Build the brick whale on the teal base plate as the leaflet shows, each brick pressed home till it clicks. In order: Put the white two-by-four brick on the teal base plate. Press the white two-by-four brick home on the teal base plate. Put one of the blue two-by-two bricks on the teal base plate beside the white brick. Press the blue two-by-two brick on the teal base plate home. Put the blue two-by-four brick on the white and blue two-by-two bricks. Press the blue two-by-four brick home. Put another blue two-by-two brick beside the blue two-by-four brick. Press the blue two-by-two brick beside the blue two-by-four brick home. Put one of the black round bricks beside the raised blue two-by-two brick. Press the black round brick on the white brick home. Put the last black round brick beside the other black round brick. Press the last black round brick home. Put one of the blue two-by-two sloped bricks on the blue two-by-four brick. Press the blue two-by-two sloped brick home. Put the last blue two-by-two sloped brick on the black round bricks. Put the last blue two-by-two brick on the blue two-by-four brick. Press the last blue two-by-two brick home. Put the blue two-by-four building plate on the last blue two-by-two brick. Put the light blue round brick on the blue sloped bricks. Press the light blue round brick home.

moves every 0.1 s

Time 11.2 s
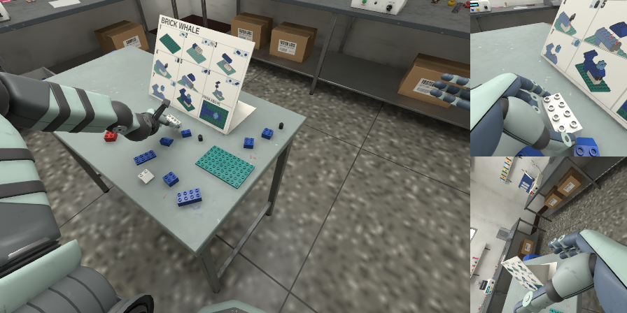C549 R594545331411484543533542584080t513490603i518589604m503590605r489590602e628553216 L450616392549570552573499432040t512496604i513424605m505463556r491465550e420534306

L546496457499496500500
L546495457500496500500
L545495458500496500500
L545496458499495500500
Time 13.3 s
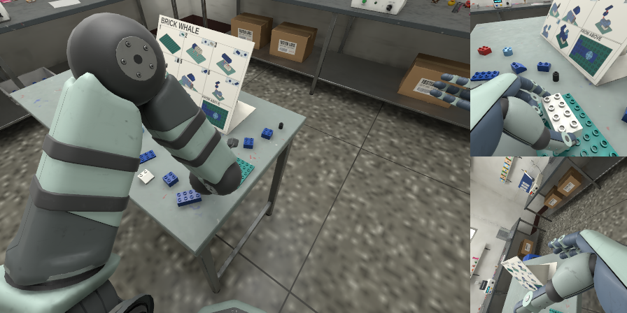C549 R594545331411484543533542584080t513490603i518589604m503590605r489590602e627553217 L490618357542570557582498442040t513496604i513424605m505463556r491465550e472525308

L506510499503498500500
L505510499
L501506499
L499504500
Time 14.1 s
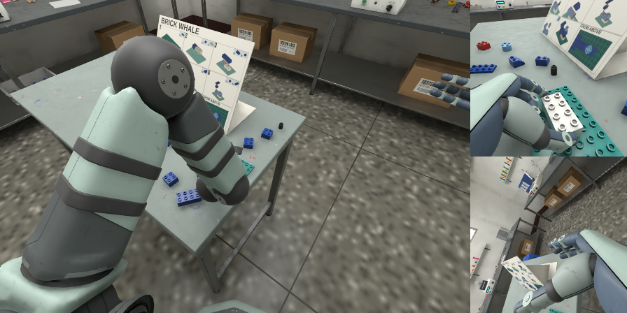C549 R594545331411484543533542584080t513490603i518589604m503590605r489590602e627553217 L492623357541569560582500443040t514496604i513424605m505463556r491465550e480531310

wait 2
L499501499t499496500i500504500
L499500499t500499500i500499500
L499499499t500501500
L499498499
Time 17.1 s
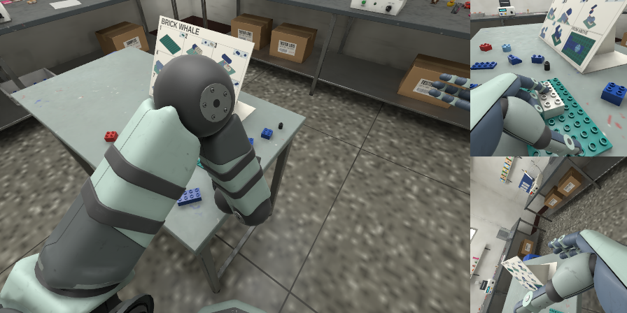C549 R594545331411484543533542584080t513490603i518589604m503590605r489590602e627552218 L501623352539568563583505444054t513505604i516414605m505463562r491466555e492534305

Li490515501
Li490516501
Ri499500500m500496500r500499500 Lt499500500
Ri498500500m500476497r500485501 Li490517501
Ri496500500m501455480r501459492 Li490517501
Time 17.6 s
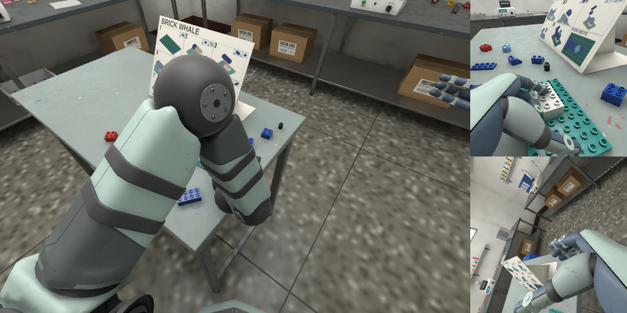C549 R594545331411484543533542584080t513490603i517589604m503582605r489586603e627552218 L501623352539568563583505444054t513505604i514414605m505463562r491466555e492534305

Ri496500500m502455466r502448467 Li490518501
Rm501473462r502463457
Rr502485466 Li490519501
Rm500499491
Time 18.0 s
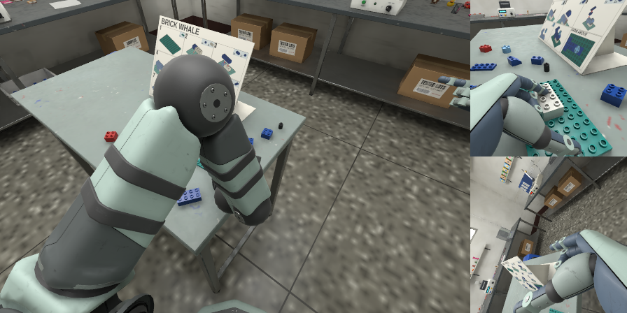C549 R594545331411484543533542584060t513490603i513588604m505537565r492534563e627552218 L501622352539568563582505444054t512505604i513415605m505463562r491466555e492534305

Rm500500497r500499494
R498500501t500501500i500498500r500500496 L500511497i491520501
R492508508500500496500t500504501i500495501 L499501499
R483518516500499492500t500508501i500493501 L498490501
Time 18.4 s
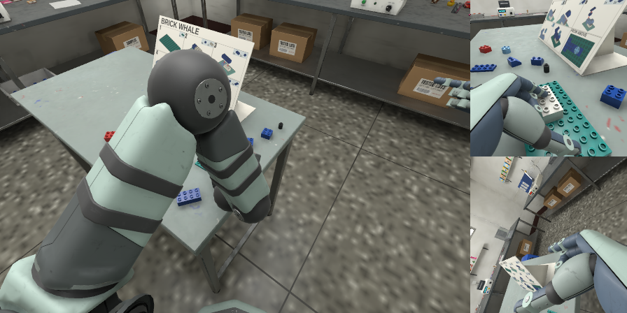C549 R592547333411487543534541584054t513492604i513581606m505537563r492534556e627552218 L500621352539568562582504444051t512505604i509420606m505463562r491466555e490532305

R473528525499498487500t500510501i500492500 L496481501495507496500i494518501
R468535531499498484500t500511501i500494499 L493474500497514497500i495507500
R465539534500499483500t500505500 L487475498499520499500i499490499e436473505
R464540534500499482500t500504500i500502499 L484480497499524499500i501486498e416482507
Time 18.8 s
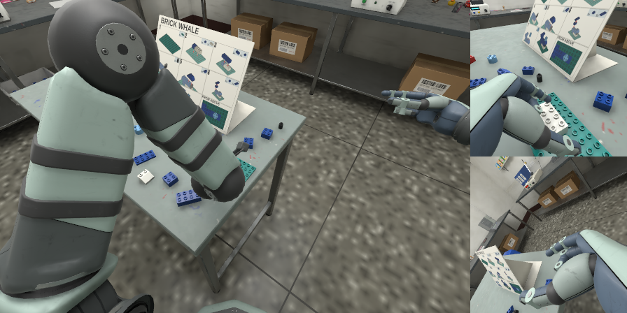C549 R579563346409508540540533585040t513503605i513574606m505537562r492534556e623545232 L497611352552570549568501427048t512505604i510426607m505463562r491466555e472521304

R467538532500499483500t500503500i500499500 L484484498499524499500i502488498
R469534528500498485500i500497500 L486485498500522499500
R472532526499499486500t500499500i500501500 L488485497500521500500
R472532527499499486500t500502500i500499500 L489484497500522500500i501499500
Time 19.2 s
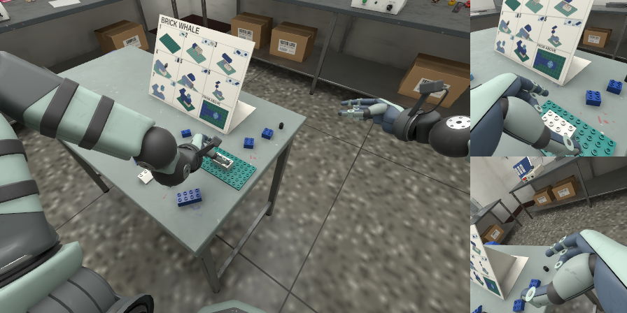C549 R568577356411526538544525586038t513505605i513573606m505537562r492534556e617541249 L493606351564570533546500411053t512505604i512417605m505463562r491466555e431522302

R471534528500499485500t500511500i500490500m500500499r500500499 L489483498500523500500
R468537531500499484500t501524497i501475497m500500497r500500497 L487482499501525500500
R466539533500499483500t500498500i500502500m500499500r499500500 L487481499501526501500e439560472
R465541534500498483500t499496500i499505500m500500501r500500501 L487481498501527501500e456562479
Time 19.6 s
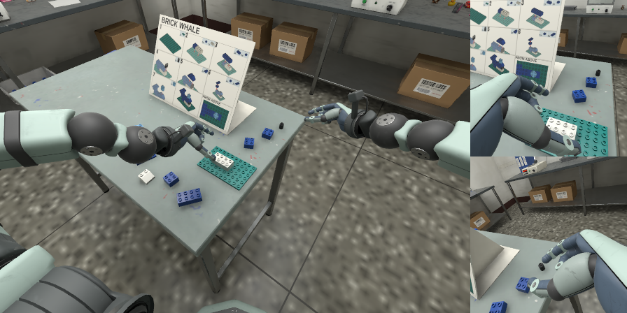C549 R556593369419546536547515587016t513519604i513559605m505537561r492534554e604541267 L488598350570570510514500401053t512505604i513416605m505463562r491466555e398543290

R465541534499498483500t499489500i499512500 L486482499501526500500e473551485
R466543533499499482500t500494500i500506500m500500501 L488485499501521500500e487532492
R468543529500499483500 L491489498500515501500e494516497
R477537519500499487500 L496494497500509501500
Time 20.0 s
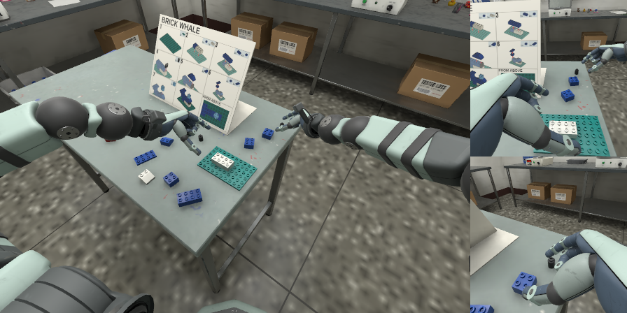C549 R540614384433567533546503589035t513507605i513572606m505537563r492534555e584549284 L482592349570571487482500402053t512505604i513416605m505463562r491466555e390559285

R488529509500500491500t500499500
R496516502501500496500
R499506499 L501499498
hold
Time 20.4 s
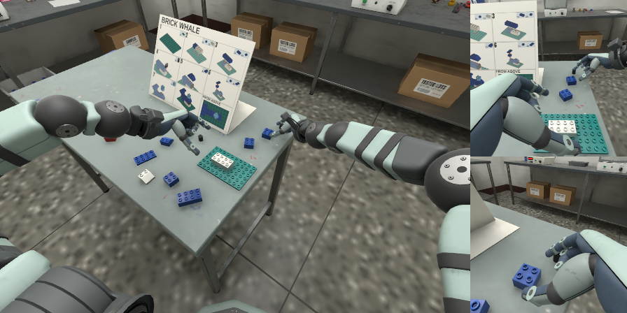C549 R538620386437571533546500589035t513506605i513572606m505536563r492534555e578554288 L482592349569571486481500402053t512505604i513416605m505463562r491466555e390560286

hold
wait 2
R501499498 L501499498
R502499497 L502499498
L502499498
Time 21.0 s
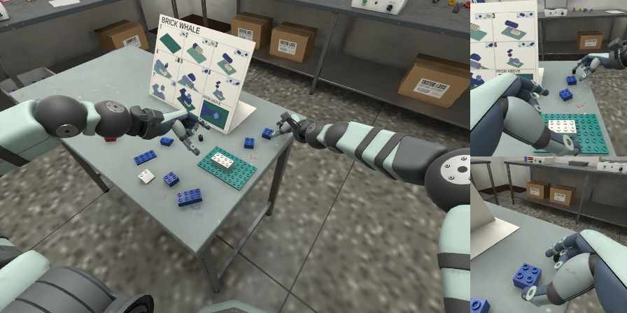C549 R538620386437570533546500589035t513506605i513572606m505536563r492534555e578554288 L482592349570571487481500402053t512505604i513416605m505463562r491466555e390560286

hold
hold
hold
R496505502t500503500i500499500
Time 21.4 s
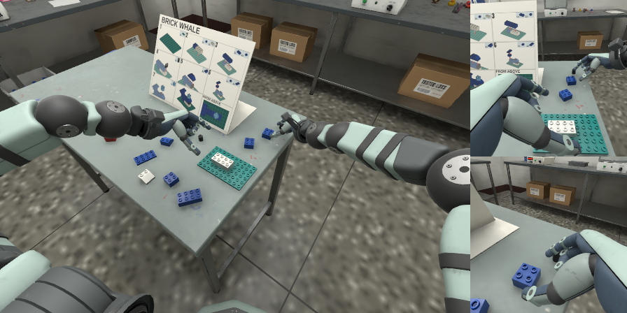C549 R538620386437570533546500589035t513506605i513572606m505536563r492534555e578554288 L483592349569571487481500402053t512505604i513416605m505463562r491466555e390559286

R491512505500499500500t500506500i500496500
R489514506t500509500i500492500
R491511505t500511500i500490500
R494507502t500510500i500490500
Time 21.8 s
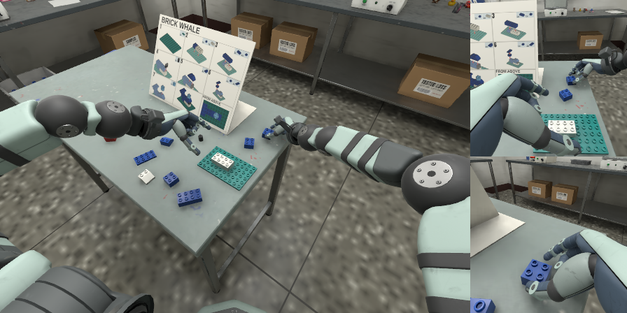C549 R534626388437571532545500589021t513516605i513563606m505536563r492534555e574559290 L483592349570571486481500402053t512505604i513416605m505463562r491466555e390559286

R496505500t500501499i500496499
Rt500505499i500492499m500500498r500500498
Rt500505499m500500497
Ri500494499r500500497
Rt500506499i500494499m500500497
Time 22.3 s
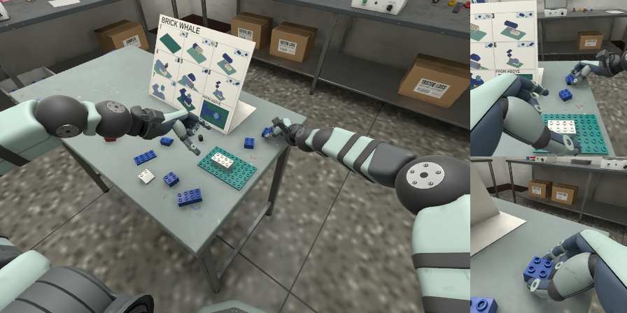C549 R533627389437571532545500589016t513518604i513559605m505536560r492534553e573560291 L483592349570571487481500402053t512505604i513416605m505463562r491466555e390559286

Rr500500498
Rm500500497r500500498
R500498498i501494499
R500488497
R497478494500501500500m500501499r500501499
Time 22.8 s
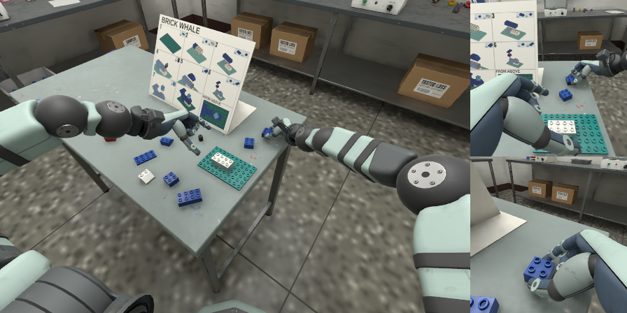C549 R533625388437571532545500589016t513519604i513559606m505536556r492534551e573559290 L483592349569571486481500402053t512505604i513416605m505463562r491466555e390559286

R487476479500502500500
R476482463500504500500
R470487453501504500500
R468490451500504500500
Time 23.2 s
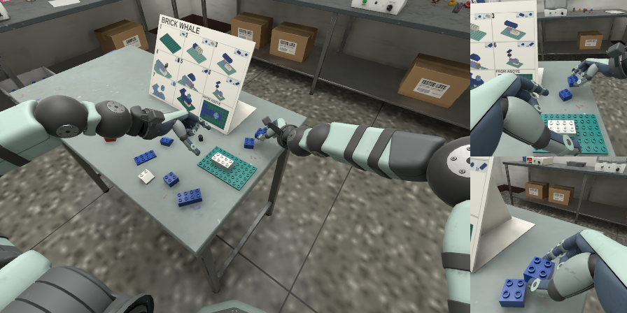C549 R525617376438570535549499587017t513519604i513559606m505537556r492535550e574546287 L483592349570571486481500402053t512505604i513416605m505463562r491466555e390559286

R468491451500504501500e493480493
R467491451500504501500e489483495
R468492451500504500500
R470494454500503500500
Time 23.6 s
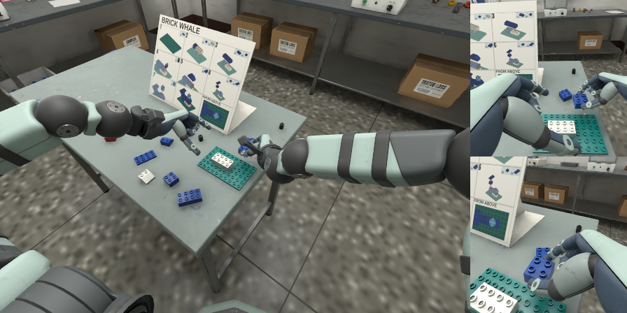C549 R511614356440570539555499584017t513519604i513559606m505537556r492535550e569538284 L483592349569571486481500402053t512505604i513416605m505463562r491466555e390559286

R480504470500503500500
R491514487
R499513496
hold
